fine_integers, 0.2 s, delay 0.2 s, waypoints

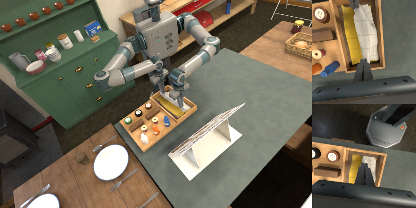R 408 -209 89, 0 0 -100, -17 98 0, 3. L 602 -175 89, 0 0 -100, -17 98 0, 2. Base. Camera 1253 -517 985, -64 17 -75, 46 87 -19
40807,-20940,8878,2718,-31256,36,250,60158,-17549,8929,2740,-31284,36,250,0,0,0

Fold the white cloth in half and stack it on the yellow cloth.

41345,-23886,5782,3614,-31201,84,269,60720,-20428,5858,3659,-31212,-25,316,0,-1,1
